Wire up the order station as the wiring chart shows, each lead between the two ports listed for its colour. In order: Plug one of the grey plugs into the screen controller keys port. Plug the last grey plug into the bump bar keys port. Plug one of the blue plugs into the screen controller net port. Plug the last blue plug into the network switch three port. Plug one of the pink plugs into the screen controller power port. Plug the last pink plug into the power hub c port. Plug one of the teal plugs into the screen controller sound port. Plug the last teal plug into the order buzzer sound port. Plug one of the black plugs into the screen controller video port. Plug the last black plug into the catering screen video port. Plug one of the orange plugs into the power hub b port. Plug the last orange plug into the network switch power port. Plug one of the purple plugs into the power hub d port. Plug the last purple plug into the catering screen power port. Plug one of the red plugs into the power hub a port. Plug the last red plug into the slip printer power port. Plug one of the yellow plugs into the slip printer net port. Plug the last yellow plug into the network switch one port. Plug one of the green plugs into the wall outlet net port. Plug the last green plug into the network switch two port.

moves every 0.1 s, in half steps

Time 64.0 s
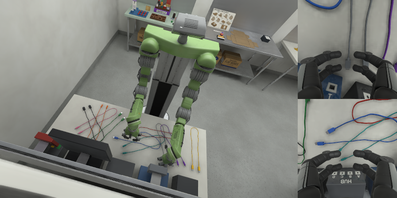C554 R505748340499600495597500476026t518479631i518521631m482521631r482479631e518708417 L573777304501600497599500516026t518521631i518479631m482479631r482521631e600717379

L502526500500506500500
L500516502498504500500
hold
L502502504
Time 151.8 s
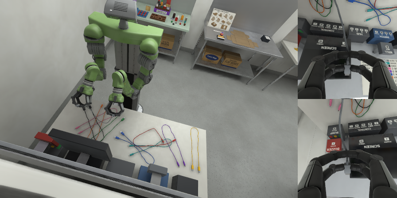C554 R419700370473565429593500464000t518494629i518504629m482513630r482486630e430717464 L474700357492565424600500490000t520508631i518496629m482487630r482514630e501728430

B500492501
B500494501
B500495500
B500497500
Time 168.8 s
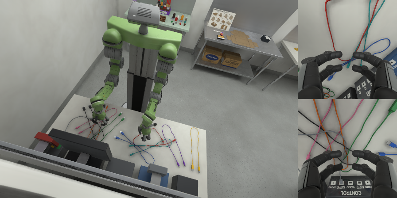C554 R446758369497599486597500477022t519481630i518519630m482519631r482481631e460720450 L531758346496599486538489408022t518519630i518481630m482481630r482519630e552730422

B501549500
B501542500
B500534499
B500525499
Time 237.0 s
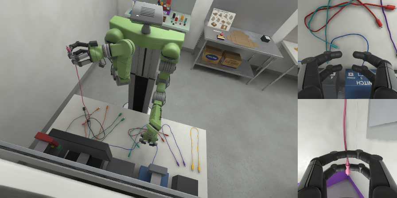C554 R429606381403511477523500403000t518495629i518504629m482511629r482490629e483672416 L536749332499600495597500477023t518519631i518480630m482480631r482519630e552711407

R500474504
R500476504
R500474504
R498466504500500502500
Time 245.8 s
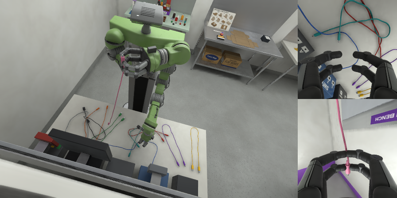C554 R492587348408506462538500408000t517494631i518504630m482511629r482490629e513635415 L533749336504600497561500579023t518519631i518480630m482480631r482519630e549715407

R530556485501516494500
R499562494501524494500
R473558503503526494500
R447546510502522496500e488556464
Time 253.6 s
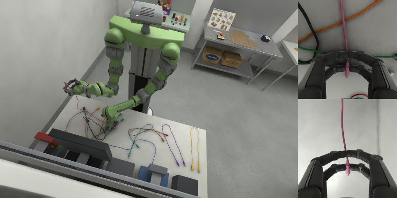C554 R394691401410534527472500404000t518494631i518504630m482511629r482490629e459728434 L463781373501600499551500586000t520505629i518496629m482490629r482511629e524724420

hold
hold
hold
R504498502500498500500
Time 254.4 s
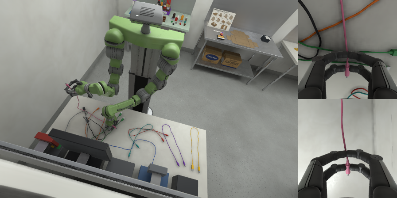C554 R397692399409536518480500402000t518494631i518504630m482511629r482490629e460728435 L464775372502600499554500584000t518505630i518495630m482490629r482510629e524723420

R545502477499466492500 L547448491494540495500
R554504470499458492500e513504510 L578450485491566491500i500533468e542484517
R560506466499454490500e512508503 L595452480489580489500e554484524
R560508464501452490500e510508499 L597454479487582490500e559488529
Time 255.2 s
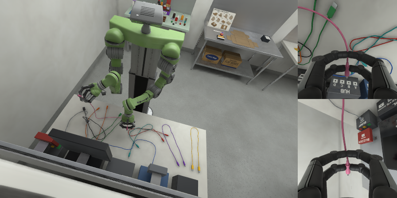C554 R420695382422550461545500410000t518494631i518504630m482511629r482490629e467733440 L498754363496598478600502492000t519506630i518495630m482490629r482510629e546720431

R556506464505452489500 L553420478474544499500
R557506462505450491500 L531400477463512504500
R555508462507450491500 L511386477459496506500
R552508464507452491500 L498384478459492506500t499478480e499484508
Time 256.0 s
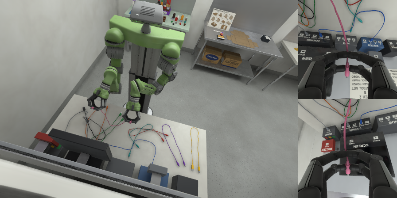C554 R443699365466563430590500456000t518494631i518504630m482511629r482490629e465730439 L502709352492573432599500488000t518506630i518495630m482490629r482510629e549714436

R522502484502478498500 L495424487473494503500e479502488
R513500491500488498500 L497452492482496502500
R506500497500494498500 L500478498
L500490500
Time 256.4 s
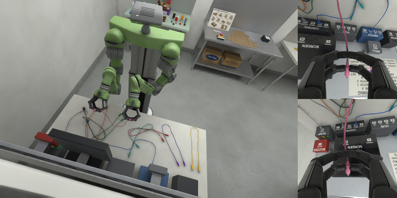C554 R446699363473564428593500464000t518494631i518504630m482511629r482490629e464730437 L501700350492565424600501490000t518506630i518495630m482490629r482510629e545714434

hold
hold
L502500504
hold
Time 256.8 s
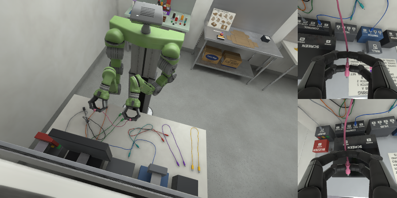C554 R446699363473564428593499464000t518494631i518504630m482511629r482490629e464730437 L501700350492565424600500490000t518506630i518495630m482490629r482510629e545714434

R500498504
hold
hold
hold
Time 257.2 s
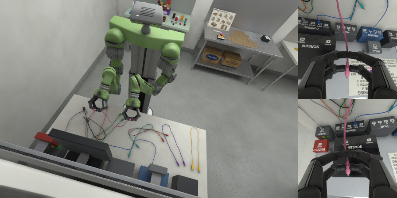C554 R446699363473564428593499464000t518494631i518504630m482511629r482490629e464730437 L501700350492565424600500490000t518506630i518495630m482490629r482510629e545714434

hold
hold
hold
hold
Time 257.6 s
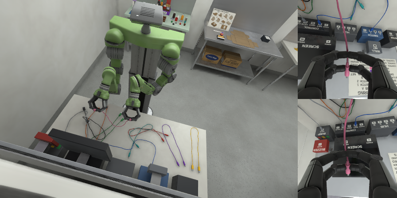C554 R446699363473564428593499464000t518494631i518504630m482511629r482490629e464730437 L501700350492565424600500490000t518506630i518495630m482490629r482510629e545714434

hold
hold
hold
hold
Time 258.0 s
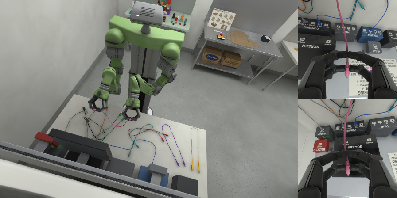C554 R446699363473564428593499464000t518494631i518504630m482511629r482490629e464730437 L501700350492565424600500490000t518506630i518495630m482490629r482510629e545714434

hold
hold
hold
B500494500
B500484500
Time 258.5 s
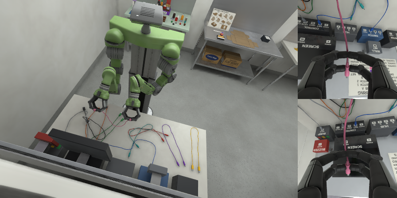C554 R445699363472564428593500464000t518494631i518504630m482511629r482490629e463730438 L501700350492565424600501490000t518506630i518495630m482490629r482510629e545714434

B499476500
B499477499
B499487499
hold
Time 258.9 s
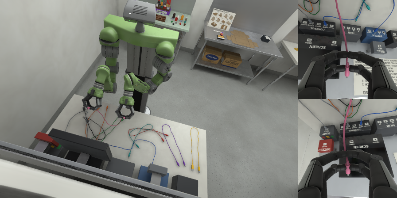C554 R435700367473564428593499464000t518494631i518504630m482511629r482490629e455730440 L490699353493564424600500490000t518506630i518495630m482490629r482510629e537714437

hold
L521500496500500502500
L506500501
hold
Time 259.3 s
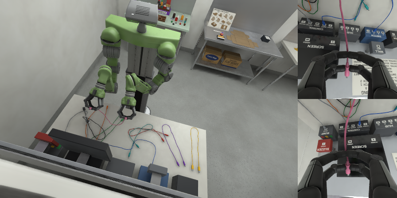C554 R439699366472564428593500464000t518494631i518504630m482511629r482490629e455730440 L494700352492564424600501490000t518506630i518495630m482490629r482510629e537714437

hold
hold
hold
hold
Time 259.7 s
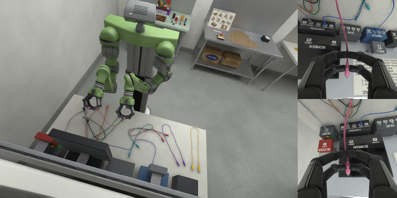C554 R436699366473564428593499464000t518494631i518504630m482511629r482490629e455730440 L492700352492564424600500490000t518506630i518495630m482490629r482510629e537715437

hold
hold
hold
hold
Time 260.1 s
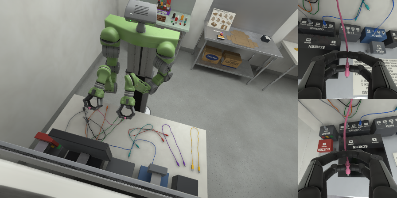C554 R437699366472564428593499464000t518494631i518504630m482511629r482490629e455730440 L493700352492564424600500490000t518506630i518495630m482490629r482510629e537715437

hold
hold
hold
hold
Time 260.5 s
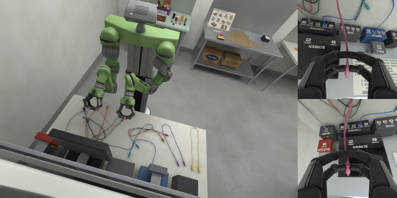C554 R437699366473564428593499464000t518494631i518504630m482511629r482490629e455730440 L493700352492564424600500490000t518506630i518495630m482490629r482510629e537715437

hold
hold
hold
R504508500504500498500 L501514494506502501500
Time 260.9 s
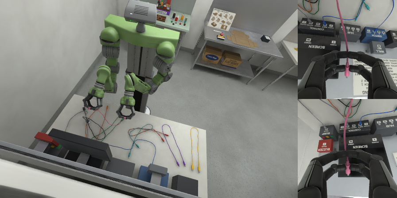C554 R437699366473564428593499464000t518494631i518504630m482511629r482490629e455730440 L493700352492565424599500490000t518506630i518495630m482490629r482510629e537715437

R506522499508498497500 L502536486514504500500
R511542495515496496500 L501568470526506499500
R515560492521496492500 L499594456538508500500
R519576488527494489500 L500612446544510499500
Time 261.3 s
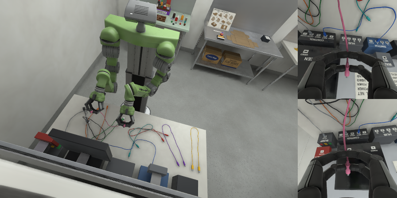C554 R440710365477574436594500466000t518494631i518504630m482511629r482490629e455731441 L492716345489580441599503486000t518506630i518495630m482490629r482510629e536715431

R522584486529494489500 L500618444546510499500
R522588486531494489500 L500622444548512499500
R521588488531494489500 L500622444549512497500
R521588488531494489500 L502622444549512497500
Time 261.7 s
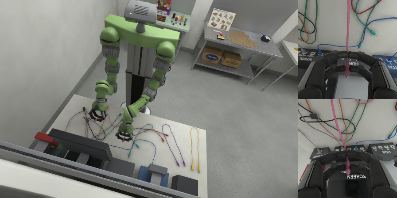C554 R444730362486588455595500470000t518494631i518504630m482511629r482490629e455732442 L492743333488596473598507479000t518506630i518495630m482490629r482510629e533713416

R523586489531494489500 L500618444545510497500
R522586486531494491500 L498608449539508496500
R522586486531494491500 L495594455528506497500
R521578488529494491500 L496572465518504498500
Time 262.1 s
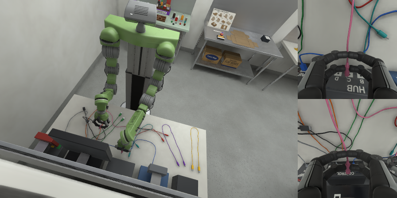C554 R449749359493597476597500474000t518494631i518504630m482511629r482490629e455732438 L492766323490599501597510477000t518506630i518495630m482490629r482510629e529708396

R519568492525494493500 L495556473510502499500
R514548498519496496500 L496538481504500498500
R508528499510498497500 L497522490502500498500
R504510500 L498508496
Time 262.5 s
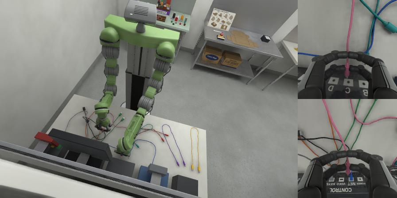C554 R452758358497599488597500477000t518494631i518504630m482511629r482490629e455732434 L491773320491599506597510477000t518506630i518495630m482490629r482510629e526704388

hold
R500496502500500500500
hold
hold
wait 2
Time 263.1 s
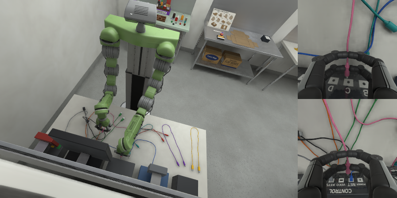C554 R452758358497599488597500477000t518494631i518504630m482511629r482490629e455732434 L491773319491599505597510477000t518506630i518495630m482490629r482510629e526703388

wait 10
L502498502
L502500498
L503500492
L503498488
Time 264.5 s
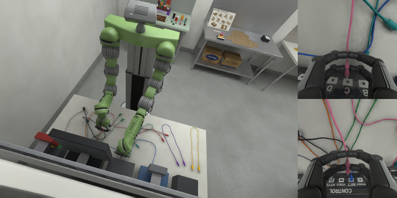C554 R452758358497599488597500477000t518494631i518505631m482511629r482490629e455732434 L491773318491599505597510477000t518506630i518495630m482490629r482510629e526703387

L501496488500498502500
L501498490
L499498492
L499496492498500500500
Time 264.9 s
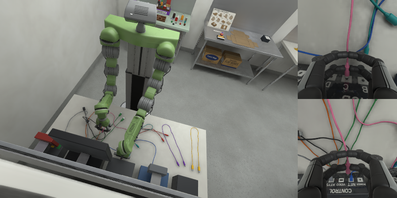C554 R452758358497599488597500477000t518494631i518505631m482511629r482490629e455732434 L491773315490599505597511477000t518506630i518495630m482490629r482511629e526700384

L499496490496500500500
L497496490494500501500
L498496486494500501500
L498496484
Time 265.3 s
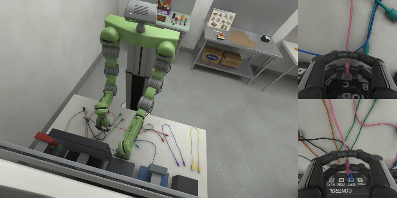C554 R452758358497599488597500477000t518494631i518505631m482511629r482490629e455732434 L491774314490599503597511477000t518506630i518495630m482490629r482510629e525699383

L496494481
L496494477
L498494482
L498494480r500468474
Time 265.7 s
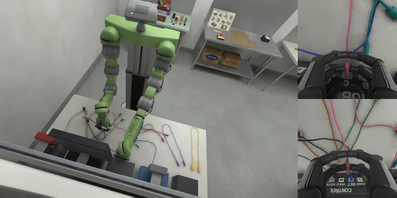C554 R452758359497599488597500477000t518494631i518505631m482511629r482490629e455732434 L490774313489599502597511477000t518506630i518495630m482490628r482511628e525696381

hold
L498494482
L499494490m500531475
L502492498
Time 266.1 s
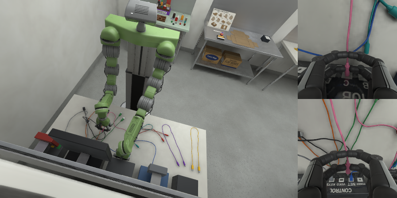C554 R452758358497599488597500477000t518494631i518505631m482511629r482490629e455732434 L490774313489599501597511477000t518506630i518495630m482490628r482511629e525697381

L502494500
Lm500531474
hold
hold
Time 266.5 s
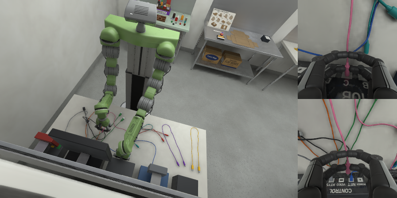C554 R452758358497599488597500477000t518494631i518505631m482511629r482490629e455732434 L490773313489599502597511477000t518506630i518495630m482490629r482511629e525699383

hold
hold
L500496496
L499496494
L499496490
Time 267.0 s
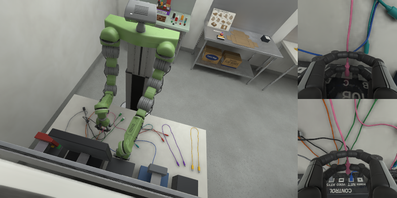C554 R452758358497599488597500477000t518494631i518505631m482511629r482490629e455732434 L490773313490599502597511477000t518506630i518495630m482490629r482511629e525698382

L498496486
L496494481
L496494477
L497494475
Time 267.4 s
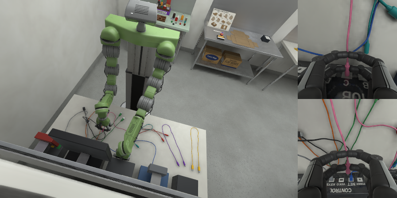C554 R452758359497599488597500477000t518494631i518505631m482511629r482490629e455732434 L490774313489599503597511478000t518506630i518495630m482490628r482511628e524695380

L497494475
L497494475496502500500
L498492480m500531476
L501492490
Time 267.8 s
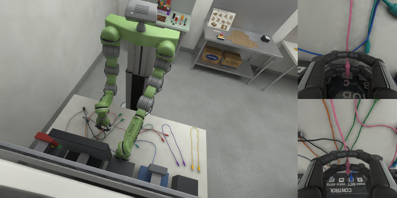C554 R452758359497599488597500477000t518494631i518505631m482511629r482490629e455732434 L490774312489599501597511477000t518506631i518495631m482490627r482511629e524696380

L504490500
L502492500500500500500e503502506
L502494500r500468473e500488496
hold
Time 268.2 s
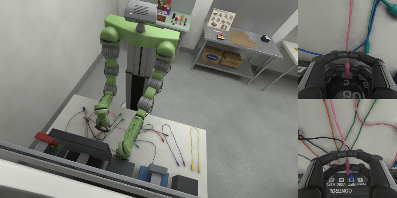C554 R451758357497599488597500476000t518494631i518505631m482511629r482490629e455731434 L490774312489599501597511477000t518506631i518495630m482490627r482511629e525698383

hold
L500494498
hold
Li500532468
Lt500485486i500524478m500524484r500475482
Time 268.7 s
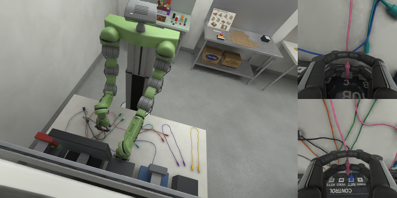C554 R452758358497599488597500477000t518494631i518505631m482511629r482490629e455731434 L490774312489599501597511477000t518506631i518495630m482490628r482511629e525698383

Lt500499495i500505493m500507497r500491495
Lt500510500i500489500m500494503r500504501
Lt500511501i500486501m500492503r500506501
Lt500510502i500486502m500492503r500507501
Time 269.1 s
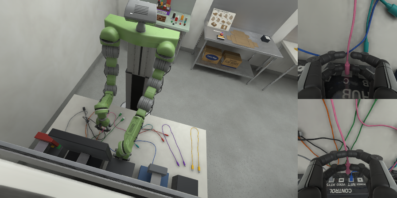C554 R452758358497599488597500477000t518494631i518505631m482511629r482490629e455731434 L490773312489599501597510477014t518516630i518486630m482485630r482515630e525698382

Lt500504501i500493501m500495501
Li500498500m500499500r500501500
L501496506t500499500i500501500
L503492508
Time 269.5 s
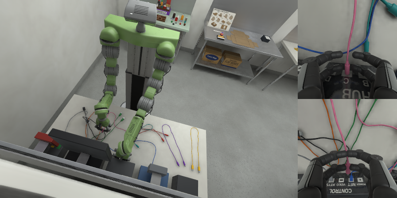C554 R452758358497599488597500477000t518494631i518505631m482511629r482490629e455731434 L490773312489599501597510477020t518518631i518482631m482482631r482518631e525698382

L503486508
L505476513
L508466521m500501500
L526464541498500498500
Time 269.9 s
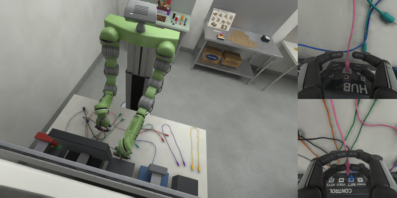C554 R452759358497599488597500477000t518494631i518505631m482511629r482490629e455731434 L491767315489599500597510477019t518517631i518483631m482482631r482517631e526700386

R502498500 L546464559496500496500
R508500487500500502500 L564468578494500495500
R516502464500500504500 L571470584492500495500
R528508427501502508500 L575474585495500493500e544526589
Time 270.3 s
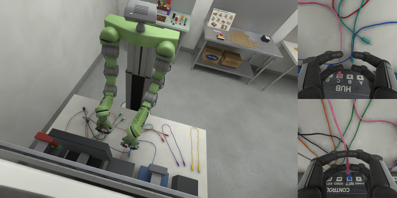C554 R454759352495599489597502476000t518494631i518505631m482511629r482490629e456731431 L505761331492600494597506477019t518517631i518483631m482483631r482517631e535710403

R536514397501502512500 L575474583495500493500
R536524389501502512500 L572476578495500493500
R529532401503502508500 L563478569497500494500
R514542431504500504500 L546484555499500494500
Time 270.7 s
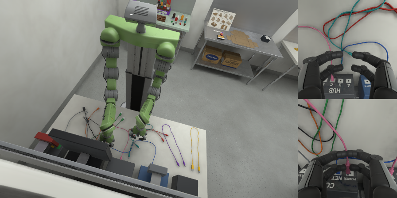C554 R460766330487599493596511475000t518494631i518505631m482511629r482490629e461720413 L519756346496599490597502477019t518517631i518483631m482483631r482517631e543714422

R501546456504500500500 L528490537
R494540477504500498500 L512496519500500498500
R493524487 L503498506
R494512495
